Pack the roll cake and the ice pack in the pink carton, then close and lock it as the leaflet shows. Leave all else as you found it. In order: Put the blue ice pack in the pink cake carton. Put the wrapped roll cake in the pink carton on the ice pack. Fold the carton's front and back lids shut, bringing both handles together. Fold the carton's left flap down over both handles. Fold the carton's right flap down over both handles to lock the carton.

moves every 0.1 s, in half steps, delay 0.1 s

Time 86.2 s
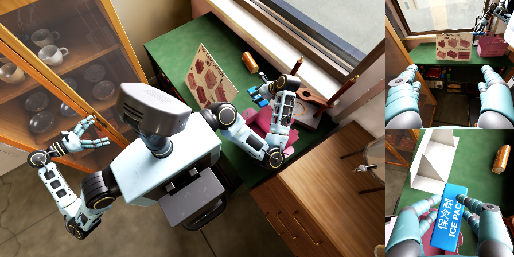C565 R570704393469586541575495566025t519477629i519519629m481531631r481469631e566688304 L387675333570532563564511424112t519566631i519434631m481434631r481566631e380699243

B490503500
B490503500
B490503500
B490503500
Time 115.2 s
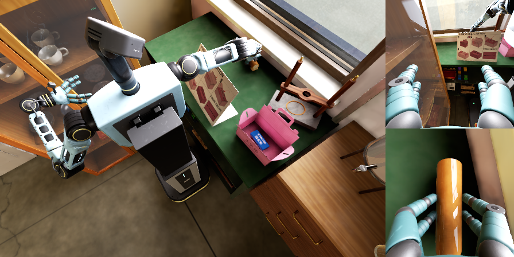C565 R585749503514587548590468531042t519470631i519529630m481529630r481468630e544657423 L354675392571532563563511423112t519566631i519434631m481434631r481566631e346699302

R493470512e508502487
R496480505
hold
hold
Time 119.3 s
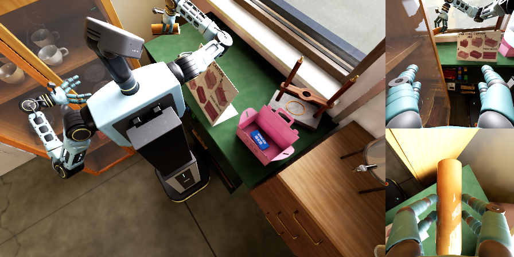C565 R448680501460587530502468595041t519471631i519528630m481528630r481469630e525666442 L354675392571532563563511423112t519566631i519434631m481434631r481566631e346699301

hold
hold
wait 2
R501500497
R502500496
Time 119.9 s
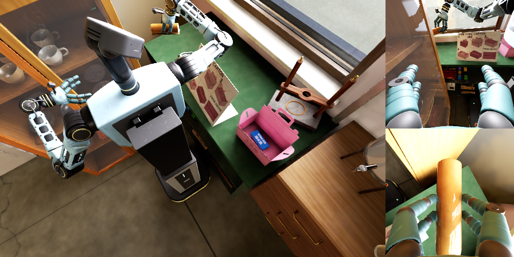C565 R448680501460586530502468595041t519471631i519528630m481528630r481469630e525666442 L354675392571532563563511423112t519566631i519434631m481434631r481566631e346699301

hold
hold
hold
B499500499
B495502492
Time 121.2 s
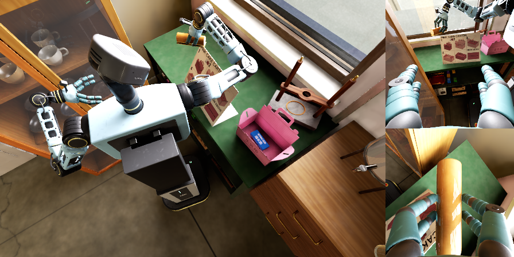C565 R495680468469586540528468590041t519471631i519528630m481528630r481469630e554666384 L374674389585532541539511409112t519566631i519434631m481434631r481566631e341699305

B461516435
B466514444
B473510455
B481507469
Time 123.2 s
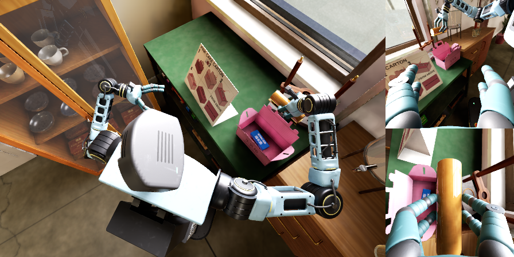C565 R593680359500587550577468555041t519471631i519528630m481529631r481469630e591666264 L449674369593532481477511403112t519566631i519434631m481434631r481566631e371699322

hold
hold
hold
hold
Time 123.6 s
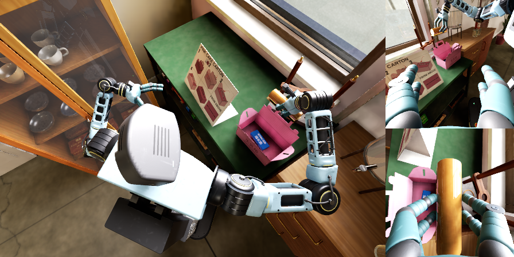C565 R592680361500587550577468556041t519471631i519528630m481529631r481469630e591666264 L448675371593532481477511403112t519566631i519434631m481434631r481566631e371699322

hold
hold
hold
hold
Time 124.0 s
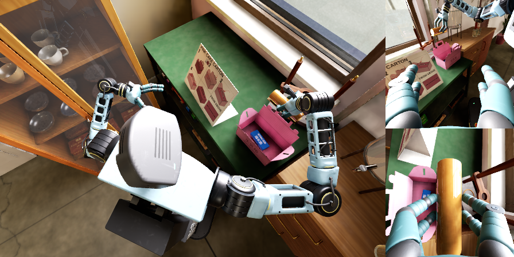C565 R593680361500587550577468556041t519471631i519528630m481529631r481469630e591666264 L448675370593532481477511403112t519566631i519434631m481434631r481566631e371699322

hold
R494508494 L508502492502502500500t500490500i500510500m500510500r500490500
R490522491 L523508489504504498500t500488500i500512500m500512500r500488500
R485546487 L543516484506506498500t500489500i500511500m500511500r500489500
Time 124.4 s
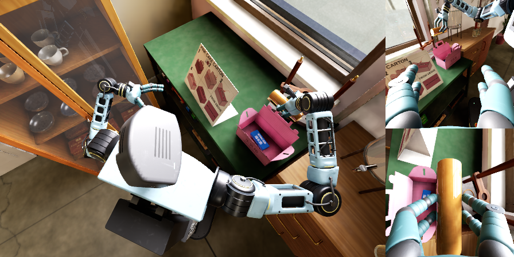C565 R592681360500587550577468556041t519471631i519528630m481529631r481469630e591666263 L449675370593532481476511404105t519560632i519439632m481439632r481561632e372699322

R479566483 L563522477508510498500t500489500i500511500m500511500r500489500
R475588481502502500500 L586530473510512499500t500489500i500511500m500511500r500489500
R473602477 L600534469512514499500t500489500i500511500m500511500r500489500
R473612475500502500500 L608538470514516499500t500489500i500511500m500511500r500489500
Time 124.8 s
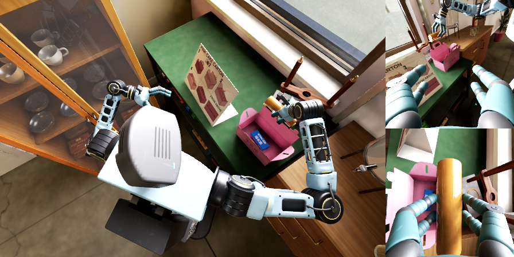C565 R589694358500586550577468555041t519471631i519528630m481529631r481469630e591666255 L461680366592532477470516406077t519546631i519452631m481452631r481548631e375701325

R475614475 L610538470516516501500t500489500i500511500m500511500r500489500
R477612479 L610538470518516503500t500489500i500511500m500511500r500489500
R481608481500502502500 L610536468518516505500t500488500i500511500m500511500r500489500
R483604483 L610534468518516507500t500488500i500512500m500512500r500488500e574514548
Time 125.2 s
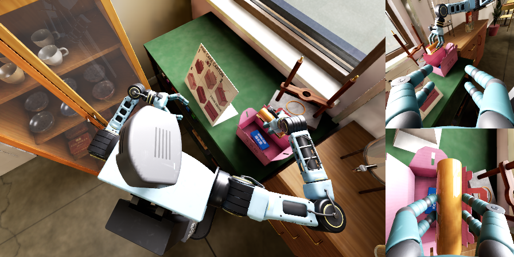C565 R585712355501587550578468554041t519471631i519528630m481529631r481469630e590666251 L479686362589535471462524411054t519534631i519464632m481464632r481536632e382703331

R489598487 L610534468518516509500i500512500m500512500r500488500e584512547
R492592492 L612532468520516509500t500494499i500506499m500506499r500494499e590508547
R496586496 L612530468519516511500i500506499m500506499r500494499e594502547
R498580498 L612530468521516513500t500496499i500506499m500506499r500494499e600494545
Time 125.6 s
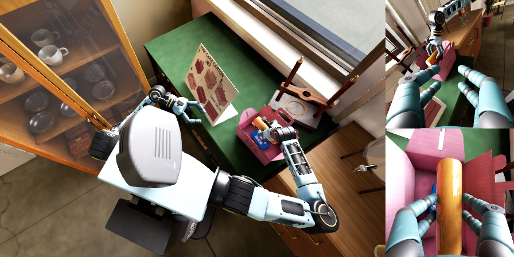C565 R583733353500587550578469554041t519471631i519528630m481529631r481469630e587674250 L502693355583544465450532419029t519521631i519476631m481476631r481524631e400705341

R498574498 L612530468523516517500t500491497i500514496m500514496r500486496e606486542
R496562498 L612530468525516519500t500497500i500505499m500505499r500495499e610478540
R496550498 L612528466527514521500t500503501i500498501m500498501r500502501e614470536
R496534498 L612526466527514521500t500505502e619462530
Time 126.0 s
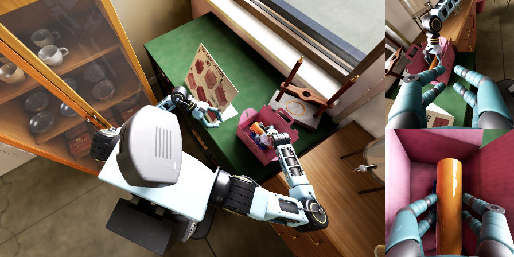C565 R583746353500587550578469554041t519471631i519528630m481529631r481469630e584681251 L522699350574557464438536430014t519516630i519485629m481485629r481515629e419702348

R496520498 L610526466527514523500e621452521
L600524469525514523500e616448512
R498502498 L588520473521512521500e606446504
L563514479517508517500e580456498
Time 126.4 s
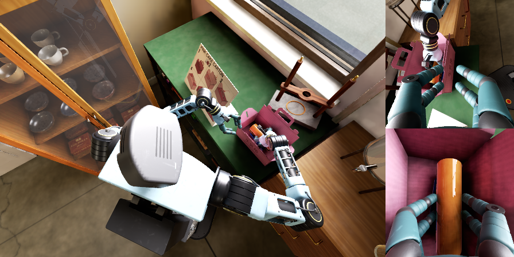C565 R583750353500587550578469554041t519471631i519528630m481529631r481469630e583682251 L540704345563570467428536440023t519520631i519481631m481481631r481519631e435696351

R496498498 L543508484511506511500
L521502491
L506500496502500502500
hold
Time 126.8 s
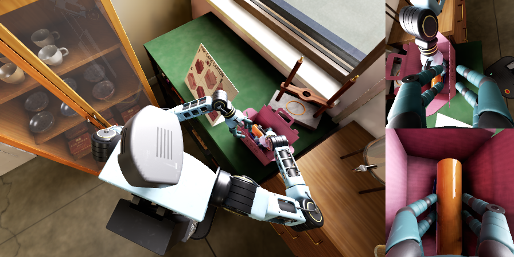C565 R583751352500587550578469554041t519471631i519528630m481529631r481469630e583682251 L549706342555578470422534447023t519520631i519481631m481481631r481519631e447689351

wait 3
Rt500505499m500495499r500503500
L496498498
R498496500
hold
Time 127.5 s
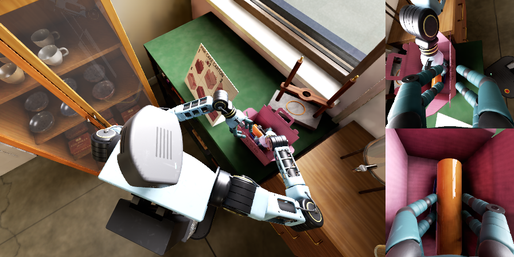C565 R583751352500587550578469554041t519471631i519528630m481528631r481469631e583682251 L549706342555578470423534446023t519520631i519481631m481481631r481519631e447689351

hold
hold
R496498498t500502500i500497500m500497500r500502500
Rt500499500i500501500m500501500r500499500
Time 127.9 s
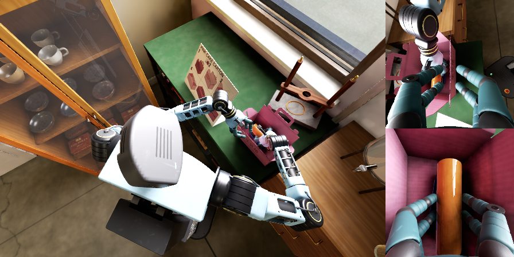C565 R583750353500587550578469554041t519471631i519528630m481528631r481469631e583682251 L549706342555578470423534446023t519520631i519481631m481481631r481519631e447689351

Rt500498500i500502500m500502500r500498500
Rt500496500i500504500m500504500r500496500
Rt500491500i500510500m500511500r500490500
Rm500510500r500490500
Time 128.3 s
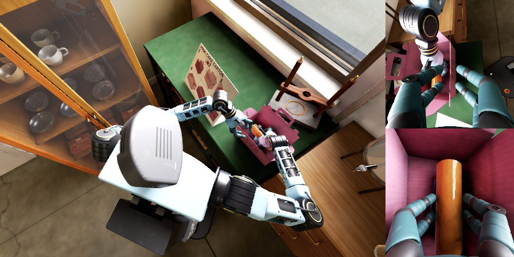C565 R583750353500587550578469554048t519467631i519531631m481531631r481466631e583682251 L549706342555578470423534446023t519520631i519481631m481481631r481519631e447689351

Ri500507500r500495500
Rr500499500
Rt500499500r500501500
hold
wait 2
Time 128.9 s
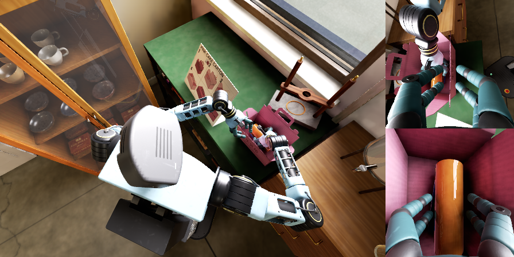C565 R583750353500587550578469554063t519460631i519539631m481540631r481459631e583682251 L549706342555578470423534446023t519520631i519481631m481481631r481519631e447689351

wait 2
R498496498
R496492498
R494486498
R494476498
R494460496
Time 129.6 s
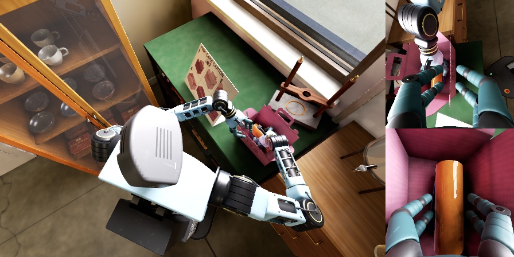C565 R583749352500587550578469554063t519460631i519539631m481540631r481459631e583682251 L549706342555578470423534446023t519520631i519481631m481481631r481519631e447689351

R492442496
R496428496
R500416496498500504500
R514408497495502510500t500512500i500488500m500488500r500512500
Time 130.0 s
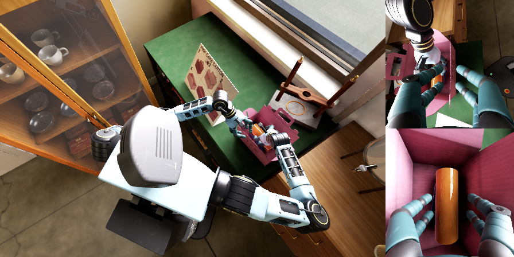C565 R582739352501587550578468554063t519460631i519539631m481540631r481459631e586675249 L549706342555578470423534446023t519520631i519481631m481481631r481519631e447689351

R528404496493502520500
R546404494491502528500t500512500i500488500m500488500r500512500
R560404493492502536500t500512500i500488500m500488500r500512500
R573408492492504540500t500501500i500498500m500498500r500502500
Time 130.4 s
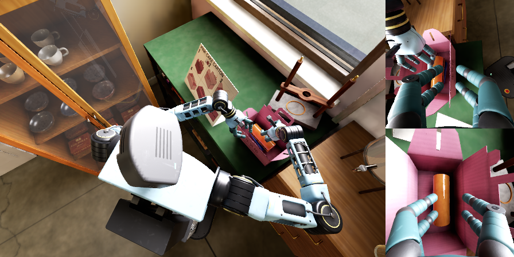C565 R588722351490588546582481554038t519473631i519528631m481528631r481471631e590666250 L549706342555578470423534446023t519520631i519481631m481481631r481519631e447689351

R581414490494504540500t500504499i500493499m500492498r500508499
R585426491496506540500t500503500i500496500m500495500r500505500
R584442495498506542500
R578462502500504542500t500501500m500498500r500502500
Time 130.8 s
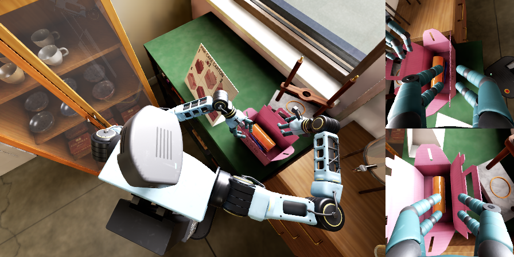C565 R603707350470585544586504551026t519479631i519521631m481521631r481479631e590668256 L549706342555578470423534446023t519520631i519481631m481481631r481519631e447689351

R565482512500502540500t500505499i500492498m500493498r500508498
R545502522502500538500t500502500i500498500m500497500r500503500
R526514529502498534500t500504499i500494498m500493498r500506498
R510518529503496526500t500498501i500503501m500503501r500497501
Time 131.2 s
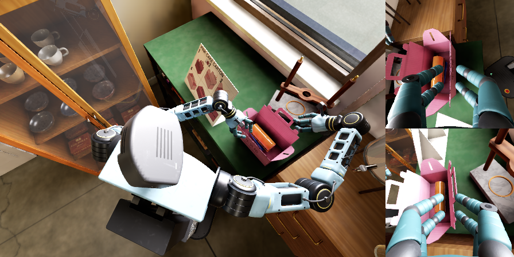C565 R615704352449573545582526551018t519482630i519517630m481516630r481484630e589671274 L549706342555578470423534446023t519520631i519481631m481481631r481519631e447689351

R501516522501496518500
R493510514501498510500
hold
R494502500500500500500
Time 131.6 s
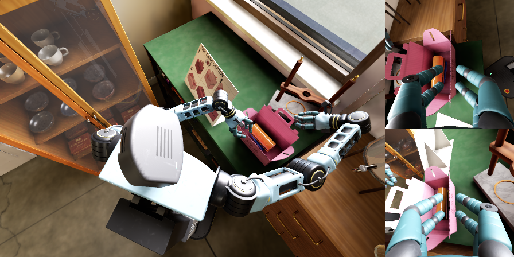C565 R615707356440566545577534553022t519481631i519518631m481518631r481481631e587669284 L549706342555578470423534446023t519520631i519481631m481481631r481519631e447689351

hold
hold
hold
R492502500 L500502498
